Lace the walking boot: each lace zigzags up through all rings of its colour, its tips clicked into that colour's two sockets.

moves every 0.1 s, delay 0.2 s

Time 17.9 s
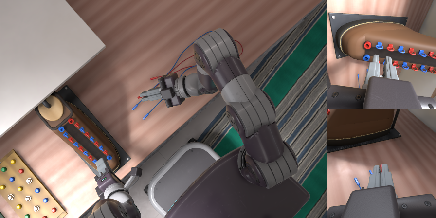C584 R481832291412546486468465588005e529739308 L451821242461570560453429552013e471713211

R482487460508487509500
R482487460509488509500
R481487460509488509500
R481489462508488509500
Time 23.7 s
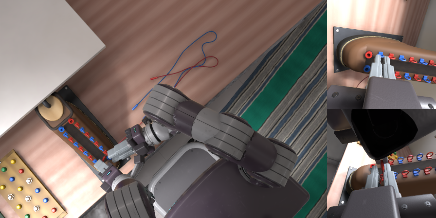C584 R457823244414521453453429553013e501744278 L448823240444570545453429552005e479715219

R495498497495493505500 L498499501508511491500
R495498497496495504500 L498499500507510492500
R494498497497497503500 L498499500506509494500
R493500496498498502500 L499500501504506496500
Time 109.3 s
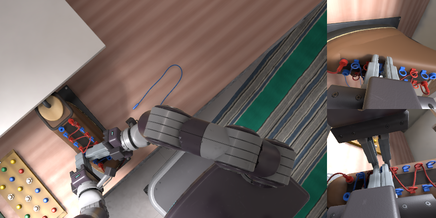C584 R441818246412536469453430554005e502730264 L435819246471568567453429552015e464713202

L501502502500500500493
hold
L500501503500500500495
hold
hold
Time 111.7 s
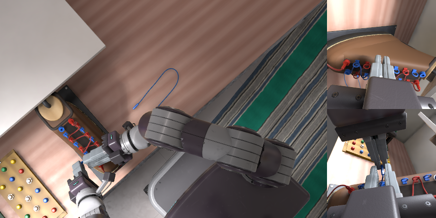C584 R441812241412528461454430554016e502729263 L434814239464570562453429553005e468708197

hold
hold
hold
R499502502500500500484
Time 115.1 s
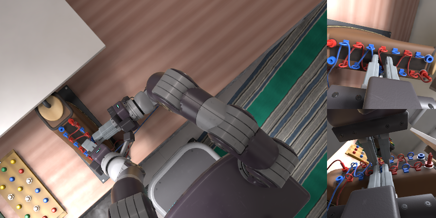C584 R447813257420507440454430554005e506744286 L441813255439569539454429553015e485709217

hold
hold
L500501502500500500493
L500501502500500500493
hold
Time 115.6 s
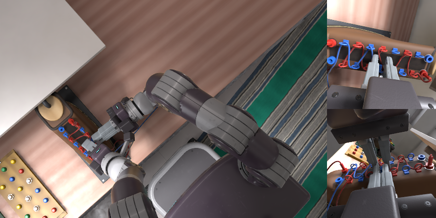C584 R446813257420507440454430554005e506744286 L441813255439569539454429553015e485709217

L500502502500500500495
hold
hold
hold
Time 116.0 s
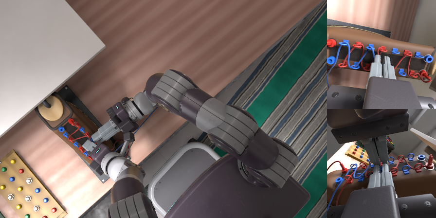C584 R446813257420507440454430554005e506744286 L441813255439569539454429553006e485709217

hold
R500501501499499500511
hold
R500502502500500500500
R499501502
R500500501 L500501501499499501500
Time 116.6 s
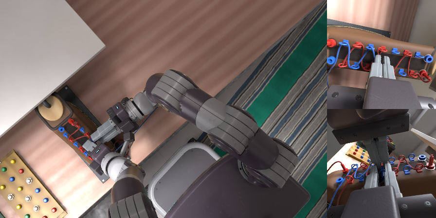C584 R447813257421507440453430554016e506744286 L441813256439569539454429552005e485709217

R502498500 L499500498498497502500
R504496499 L498498495496494503500
R506494497 L497497492496493504500
R504494496500501499500 L496496492497496503500
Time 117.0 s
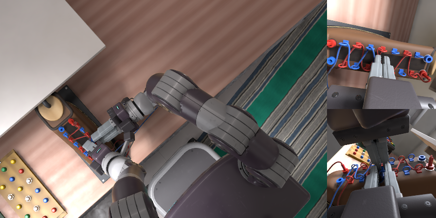C584 R447813256420507440453430554016e506743286 L441813255437568538454429552005e485709217

R500495495501502498500 L495495494500500500500
R496495494502503497500 L494494495504505496500
R493496494503505496500 L494495495507510492500
R491496494504505496500 L494496496508512491500e485489465
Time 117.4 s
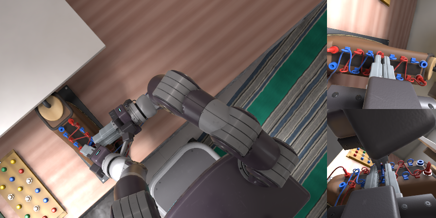C584 R449810254419509442453430554016e507739284 L439811251433567532453429552005e486708217

R491497494503505497500 L495497497508511492500
R490499495502503498500 L497498499505508494500
R490502495 L499500501502504497500
R492502497
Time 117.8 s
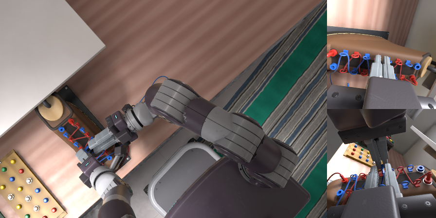C584 R445807251416516448454430554016e506732278 L437809248447569549453428552005e480704205

R496502500
hold
hold
R500501502499500500484
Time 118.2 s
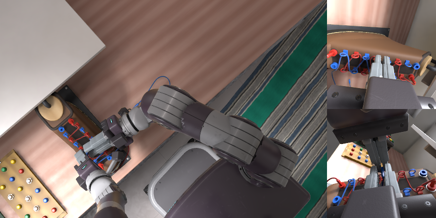C584 R442808249416517449453430553016e504732275 L436808248451570552453429552005e479704203

L500501502
hold
hold
hold
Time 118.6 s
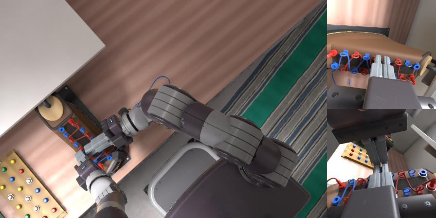C584 R442807249416517449453430554005e504732275 L436808248450570552453429552005e479704203

hold
L500501502500500500510
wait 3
R499501502501501499500 L500501502500501499500
R499501503502504497500 L498501503501502498500
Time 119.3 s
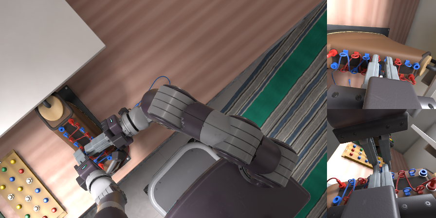C584 R442808249416517449453430554005e504732275 L436808248451570552453428552015e479704203

R498501505504506495500 L496501503503504496500
R498500506506509493500 L494501504505507495500
R497499507507511492500 L492501504506509494500
R497500508508512491500 L491501504505509494500
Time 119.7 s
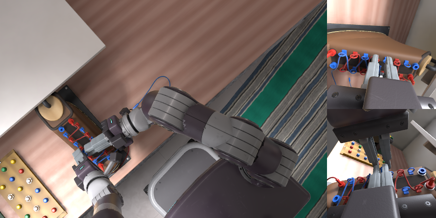C584 R442807250414523455453430554005e505727272 L435808248456570556453429552015e476704201

R497500509507510492500 L492501505504507494500
R498500510505508494500 L492501506504506496500
R496503509503505497500 L494503507502504498500
R494506507 L497507509
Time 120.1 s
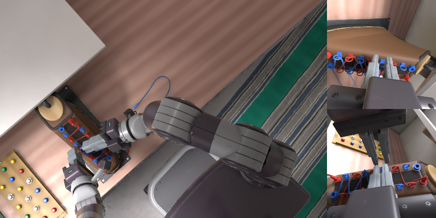C584 R441807252412536471453430554005e507720267 L431808249467569564453429552015e470705199

R492507504500500500500 L499508509
R492505500498498501500 L499505507
R493503497498497502500 L500504505
R493502497498496503500 L501503504
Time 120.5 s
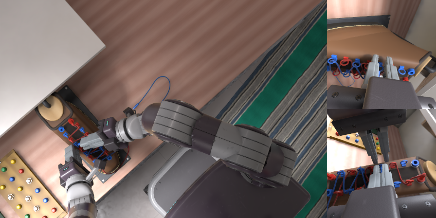C584 R438808254411539475454429554005e506720266 L430809251471569567453429553015e466707201

R495502498498497502500
L500502503
hold
hold
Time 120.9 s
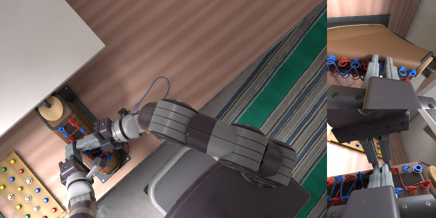C584 R436809252412536470453430554005e504723267 L430810253471568567453429553015e466707202

hold
L500501502500500500485
hold
hold
L500501502
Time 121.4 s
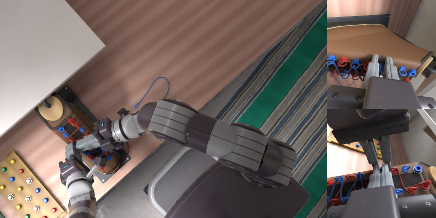C584 R436809252412536470453430554005e505723267 L430810253471569567453429553005e466707202

hold
hold
R500502502500500500511
hold
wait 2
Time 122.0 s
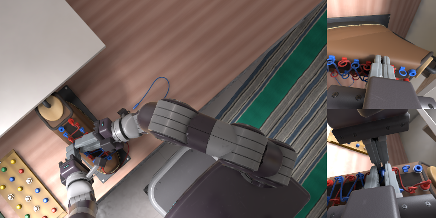C584 R436809252411536470453430554016e504723267 L430810253471568567453429553005e466707202

R501500501 L499502501
R503498500 L496502499
R505496498 L492503496
R505494497 L490502494
R503493496499498501500 L493499493499498501500
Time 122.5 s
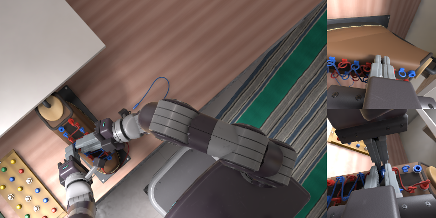C584 R437807252411536470454429554016e505721266 L428810251471568567454429553005e465708201

R500493495497496503500 L498494493497496503500
R497495496496495503500 L502490493495494504500
R495496496497495503500 L504488494495493505500
R492498495498496503500 L504491496496494504500
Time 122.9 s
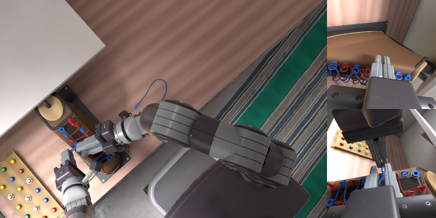C584 R438805249412533466453430554016e506720266 L426808248466569564453429553005e466706199

R490502496
R491504498 L500501501
R495503500499500500500
hold
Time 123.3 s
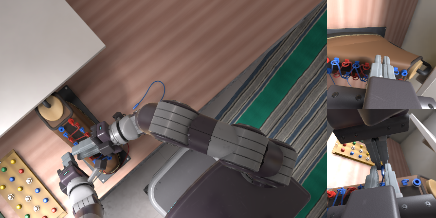C584 R434804247413529461453430553016e504722266 L427805246459570558453429552005e473702198

L501501502
hold
hold
hold
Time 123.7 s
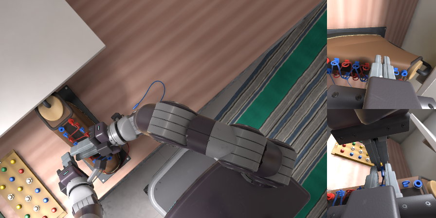C584 R433804247412529461453430554016e504723266 L427805246460570559453429553005e473702198

hold
L501502502
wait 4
R500502502500500500484
hold
hold
hold
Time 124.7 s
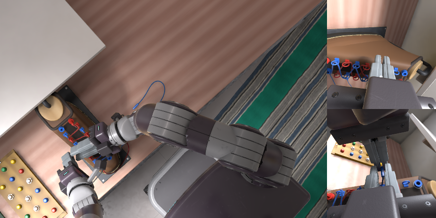C584 R433804247412529461453430554005e504723266 L428805246460570559453429553005e473702198

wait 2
L500502503500500501510
hold
L500502502
hold
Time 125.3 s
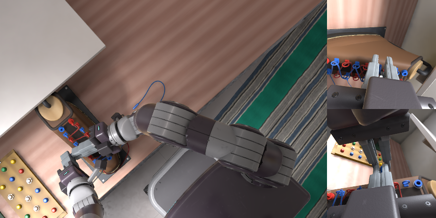C584 R433804247412529461453430554005e504723266 L428805246459570559454429553015e473702198

R501501503499499501500 L501501503499499500500
R504500506498497503500 L504499507498497502500
R509500511496494505500e501501501 L509498512496494504500e514495504
R514499516494491507500e503511520 L514497517494492506500e519494510
R518499521493489508500 L516496520493491508500
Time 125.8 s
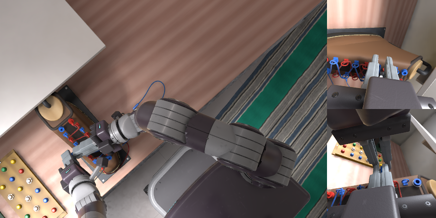C584 R435804248413525457453430554005e505725269 L429804248455570555453429552015e476702200

R521499523492488509500 L516495521493490508500
R523500524493490508500 L514496518494491506500
R524501525495493505500 L511496514496493505500
R524503530499497501500 L506497509498495504500
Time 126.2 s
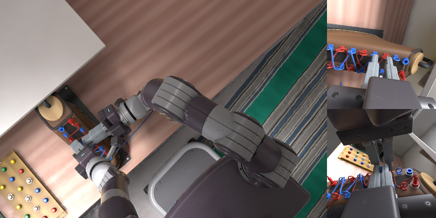C584 R443802257419508442454429554005e507733283 L437802256442570542453429553015e484701209

R524504537502502498500 L502500505499498501500
R523507544504506495500 L499501503
R522510550506509493500 L498501503
R518511547506510493500
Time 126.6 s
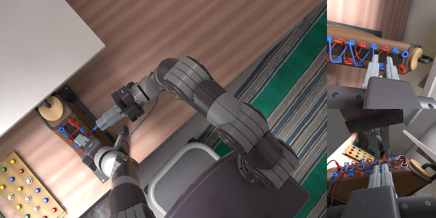C584 R454804272419511443453430553005e516733294 L438801258438569538453429552015e486701212

R512509537505508494500 L500501504
R502506519
R491503498500499500500
R483500481496495504500 L499502502
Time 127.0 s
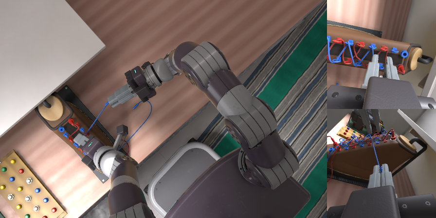C584 R459807286414521453453430553005e523731299 L438801259438569538453429552015e485701213

R479497472494491507500 L498502503
R478497470493491508500
R479499472494492507500
R483500478496495504500 L499502504
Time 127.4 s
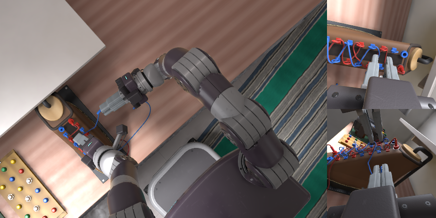C584 R452806277418512444453430553005e518735296 L437802259438569538453429552015e485701213

R487501485 L498504505
R491503492 L497506506
R493503497 L497507506
R493501499 L497506506
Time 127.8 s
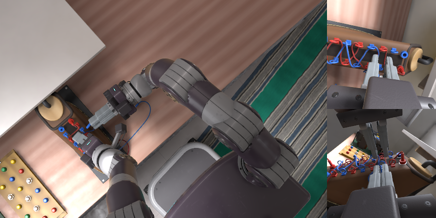C584 R445805268421506439453430554005e510740291 L436803260438569538453429552015e484702214

R492500497 L499504505
R492499494 L500502504
R494499492 L500501504
R496499494
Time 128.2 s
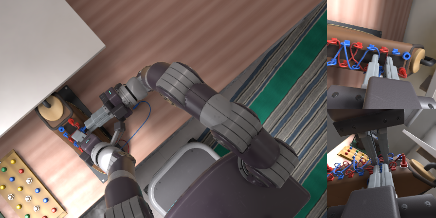C584 R442805266421506439453430554005e509740289 L436804262438569538453429552015e484703215

L500502503
hold
hold
hold
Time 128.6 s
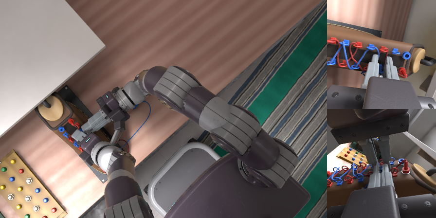C584 R440804263421506439453430554005e507739287 L436804262438569538453429552015e484704216

hold
hold
L500500502
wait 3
L501501502500500500485
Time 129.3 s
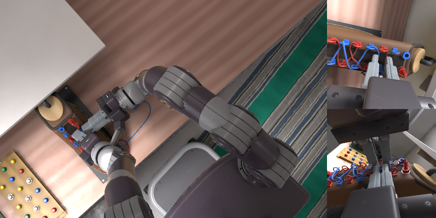C584 R440804263421506439453430554005e507739287 L436804262438569538453429552015e484703216

hold
hold
L500501502
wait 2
R500501501500499501511
hold
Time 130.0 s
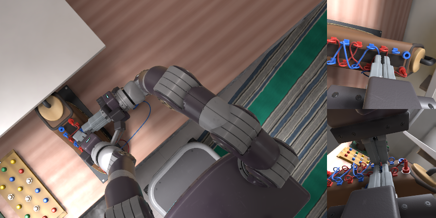C584 R441804263421506439453430554005e507739287 L436804262438569538453429552005e484703216

hold
hold
R501501502 L499500501499499501500
R503499501 L499499498497497503500
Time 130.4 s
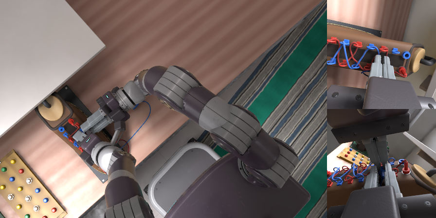C584 R441804263421505438453429553016e507739287 L436804262438569538453429552005e484703216

R504496499 L498498495496495504500
R505494497 L497497493496493505500
R503494496500501499500 L496496493
R500495495501503498500 L495495493500500500500
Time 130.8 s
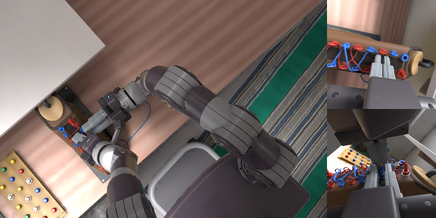C584 R442803262421506438453429553016e508738287 L435803260433567532453429552005e485703217

R496495494503504497500 L494495494504505495500
R493495494504506495500 L494496495507510492500
R491496493504506495500 L494496496508512491500
R491497494504505496500 L495496498508512491500
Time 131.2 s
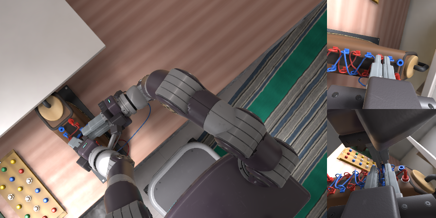C584 R441800259418512444453430554016e508730282 L432800256438568538453428552005e483700210

R490499495503504497500 L497498499505508494500
R490502496 L499500501502504497500
R492503498 Le499496494
hold
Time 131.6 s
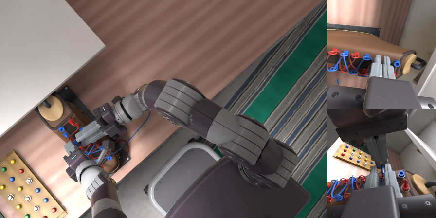C584 R437799256416518449453429553016e508725277 L431799254449570550453429552005e481700201

hold
hold
L501501502
R499501502
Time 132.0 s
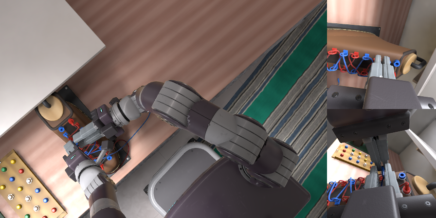C584 R436799255416518449453430553016e507726276 L431799254450570551453429552005e481700201

hold
hold
hold
L501501503
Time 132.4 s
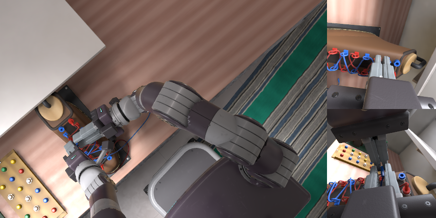C584 R436799255416518449453430553016e507726276 L431799254450570551453429552005e481700201

hold
hold
R500502502499500500484
hold
R500502501500500500500
